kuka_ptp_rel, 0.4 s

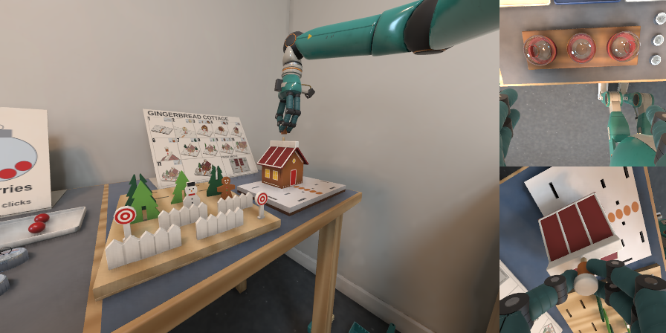R joints 113 92 -69 77 -72 99 32, 544 -436 196, 1 15 -99, -95 30 3, 6, tips 0 -12 144, 12 12 145, -12 11 146. L joints 127 104 -57 120 -55 113 -35, 355 323 296, 0 0 -100, 0 -100 0, 126, tips 0 75 145, 12 -74 147, -12 -74 147. Torso joints 350. Base. Head -34 10. Camera 168 -52 168, 81 -55 -18, -56 -83 0

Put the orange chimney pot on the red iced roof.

R: PTP_REL {A1 -1.56, A2 0.54, A3 -0.16, A4 1.41, A5 0.15, A6 -2.24, A7 0.13}
R: GRIP(0.0)
R: SET_thumb({thumb_x 0.0, thumb_y -2.4, thumb_z 0.3})
R: SET_index({index_x 0.0, index_y 1.0, index_z 0.0})
R: SET_middle({middle_x 0.0, middle_y 2.0, middle_z 0.3})
